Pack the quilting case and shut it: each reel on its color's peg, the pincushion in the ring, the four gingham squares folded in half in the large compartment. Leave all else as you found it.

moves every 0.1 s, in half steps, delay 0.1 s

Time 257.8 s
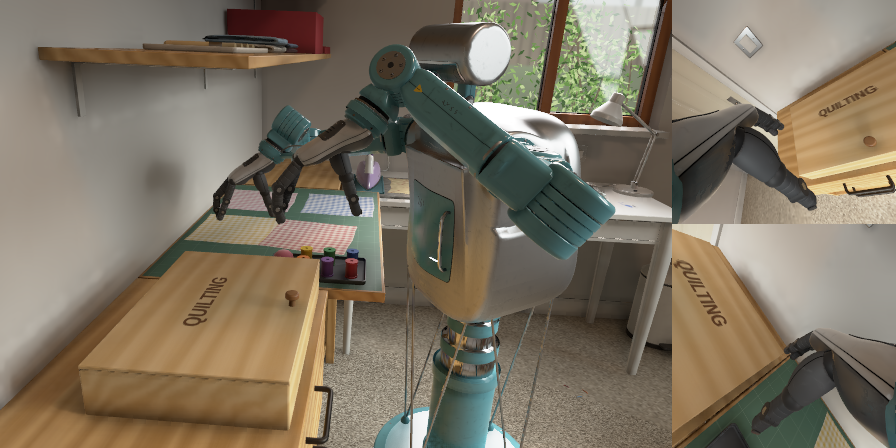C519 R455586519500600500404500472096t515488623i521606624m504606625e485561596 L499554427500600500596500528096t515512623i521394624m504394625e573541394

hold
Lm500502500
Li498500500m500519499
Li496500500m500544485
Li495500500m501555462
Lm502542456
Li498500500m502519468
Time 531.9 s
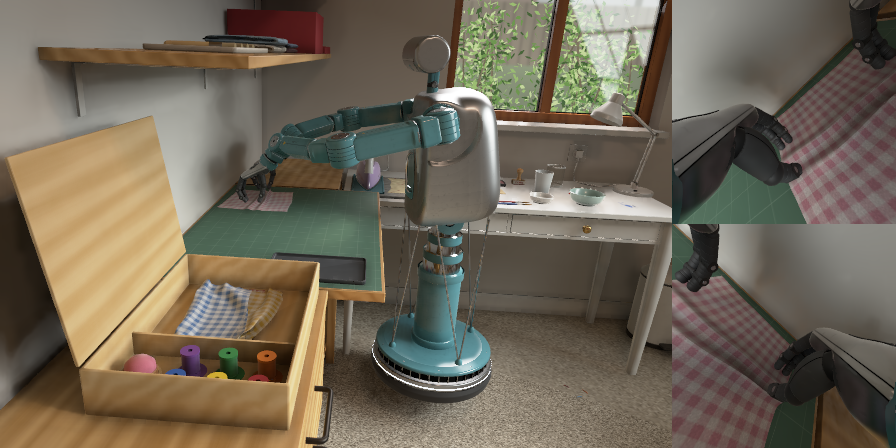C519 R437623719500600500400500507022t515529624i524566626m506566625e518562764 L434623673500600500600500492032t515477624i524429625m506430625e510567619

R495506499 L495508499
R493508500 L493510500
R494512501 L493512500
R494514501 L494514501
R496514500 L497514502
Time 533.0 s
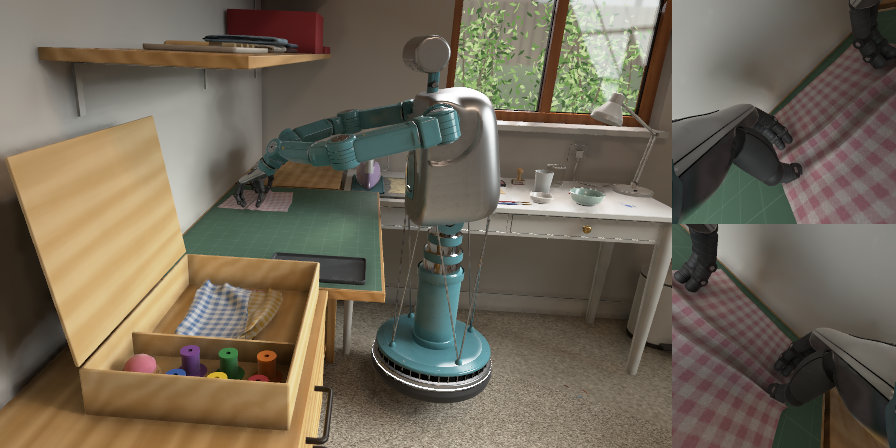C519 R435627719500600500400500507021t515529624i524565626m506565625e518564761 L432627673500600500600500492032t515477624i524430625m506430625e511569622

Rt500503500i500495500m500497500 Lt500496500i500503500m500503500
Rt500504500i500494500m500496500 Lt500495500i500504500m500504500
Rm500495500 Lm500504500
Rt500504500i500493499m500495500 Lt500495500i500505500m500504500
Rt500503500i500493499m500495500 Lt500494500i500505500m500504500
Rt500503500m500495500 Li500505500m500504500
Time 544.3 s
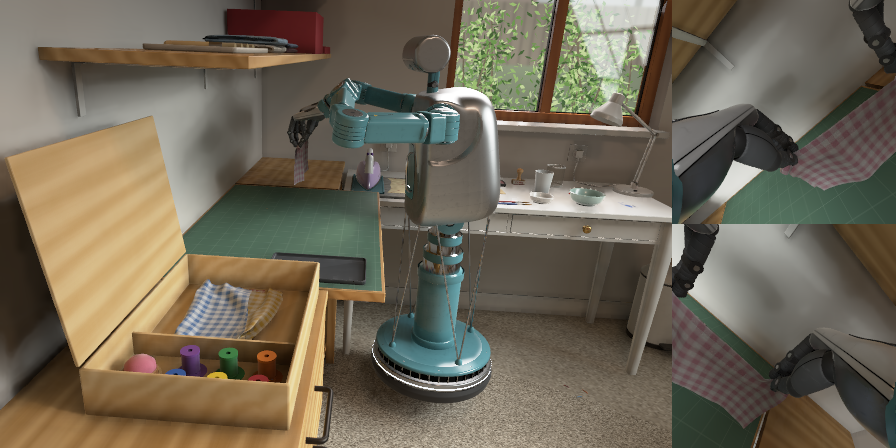C519 R476571717476597501403476506000t514537625i525547624m509550626e527537787 L474571670475597502597525494000t516461625i525449626m508448626e514547596

R521490499501500502500 L521488499
R512494500 L513492499
R504496500
R502498499
hold
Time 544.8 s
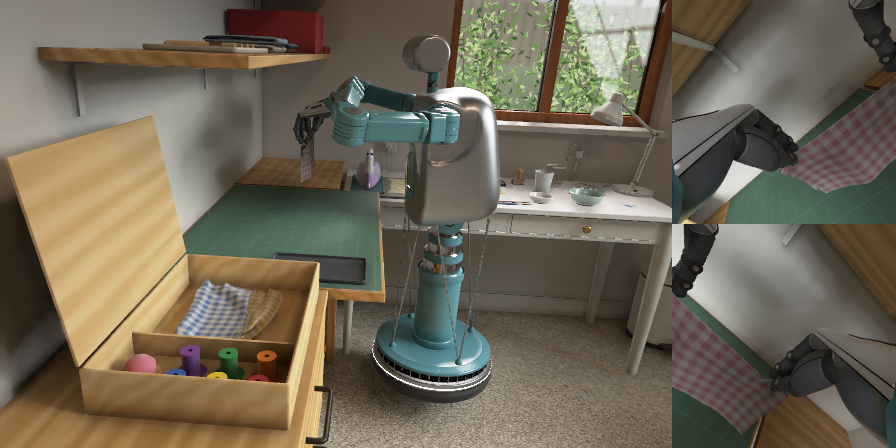C519 R480569717474597502404474506000t514537625i525547624m509550626e527536787 L477569670474597501596526494000t516461625i525449626m508448626e514546596

hold
hold
hold
L501498502
hold
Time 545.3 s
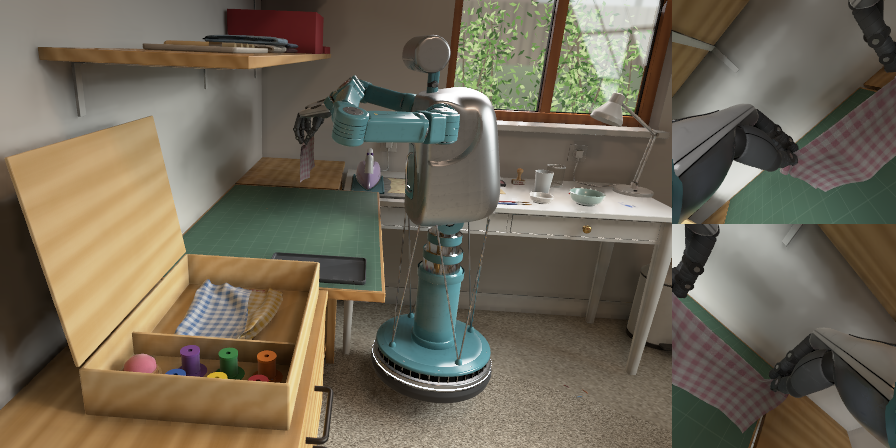C519 R480569716474597502404474506000t514537625i525547624m509550626e527536787 L477569670474597501596526494000t516461625i525449626m508448626e514546596

hold
hold
hold
hold
hold
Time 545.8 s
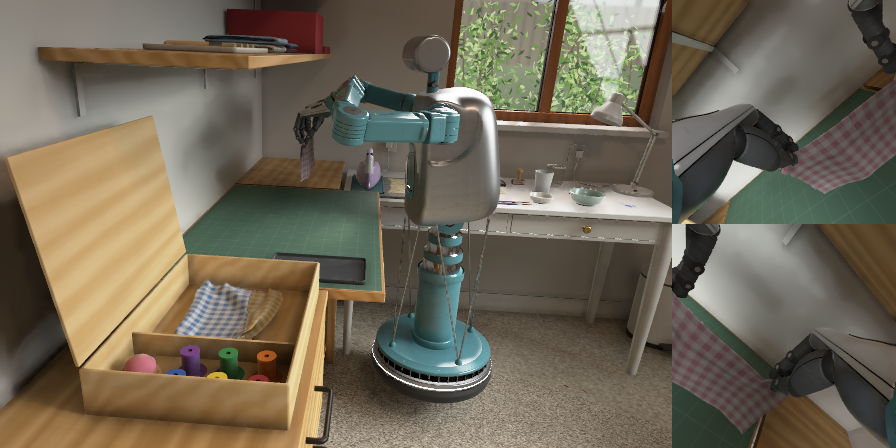C519 R480569716474597502404474506000t514537625i525547624m509550626e527536787 L478569670474597501596526494000t516461625i525449626m508448627e514546597

hold
hold
hold
hold
hold
hold
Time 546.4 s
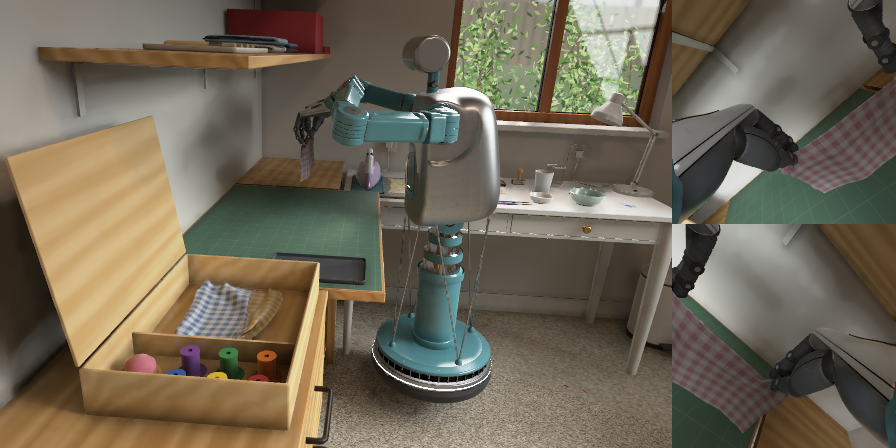C519 R480569716474597502404474506000t514537625i525547624m509550626e527536787 L478569670474597501596526494000t516461625i525449626m508448627e514546597

hold
hold
hold
hold
hold
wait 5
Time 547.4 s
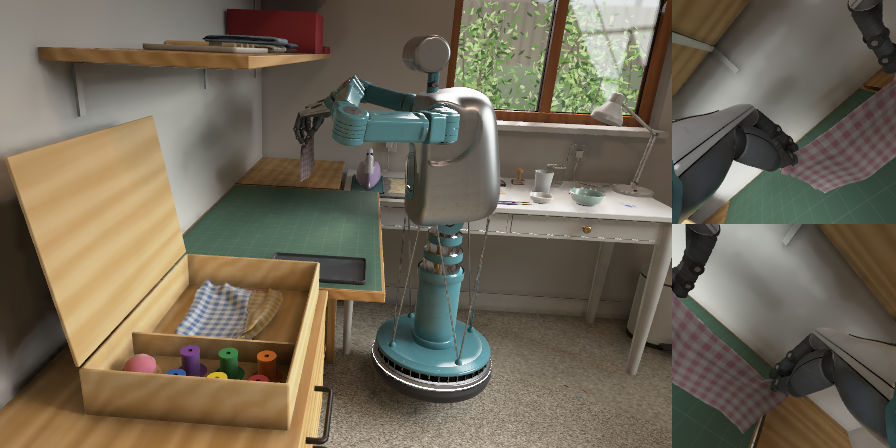C519 R480569716474597502404474506000t514537625i525547624m509550626e527536787 L478569670474597501596526494000t516461625i525449626m508448626e514546597

hold
hold
hold
hold
hold
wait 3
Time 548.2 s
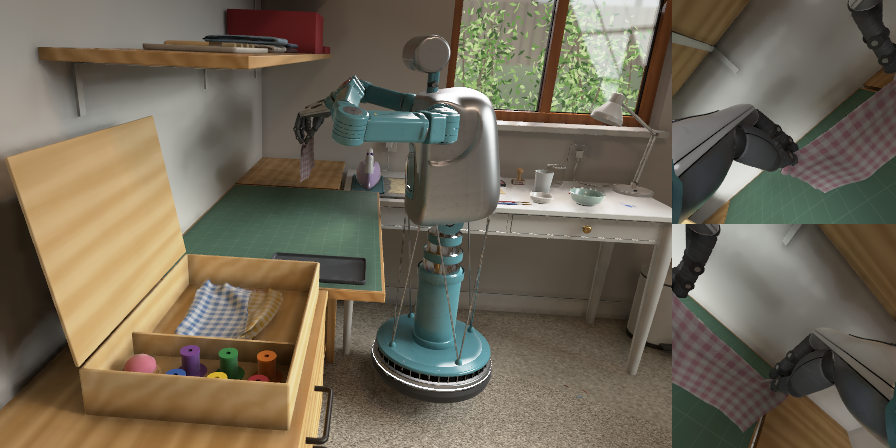C519 R480569716474597502404474506000t514537625i525547624m509550626e527536787 L478569670474597501596526494000t516461625i525449626m508448627e514546597

hold
hold
hold
hold
hold
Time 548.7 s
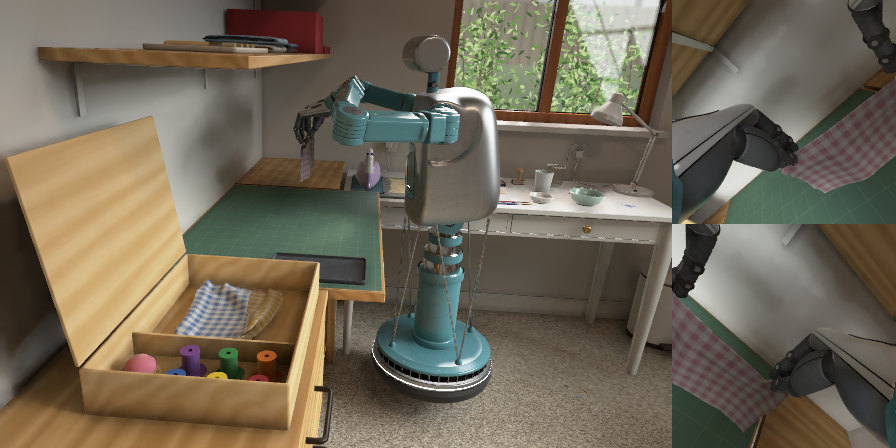C519 R480569716474597502404474506000t513537625i525547624m509550626e527536787 L478569670474597501596526494000t516461625i525449626m508448627e514546597

hold
hold
hold
hold
hold
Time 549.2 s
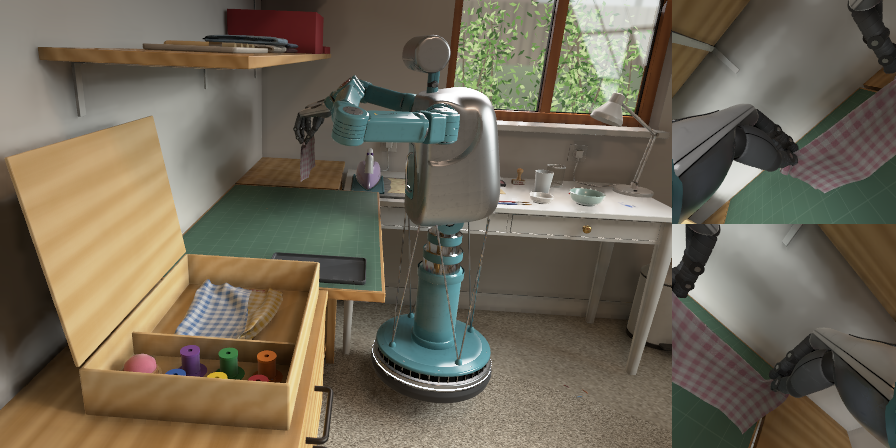C519 R480569716474597502404474506000t513537625i525546624m509550626e527536787 L478569670474597501596526494000t516461625i525449626m508448627e514546597

hold
hold
hold
hold
hold
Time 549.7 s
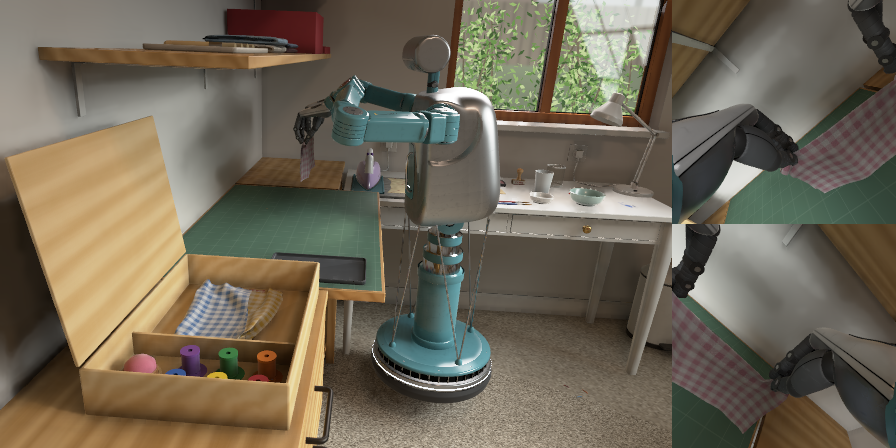C519 R480569716474597502404474506000t513537625i525546624m509550626e527536787 L478569670474597501596526494000t516461625i525449626m508448627e514546597

hold
B500502500
B500507500
B500513500
B500518500
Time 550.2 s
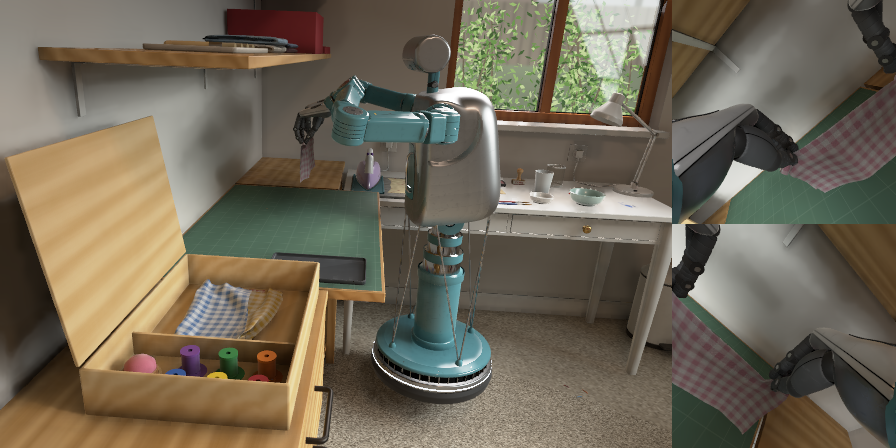C519 R480569715474597501404474506000t513537625i525546624m509550626e527536786 L477569669474597501596526494000t516461625i525449626m508448627e514546595

B500523500
B500528500
B500533500
B500537501
B500542501
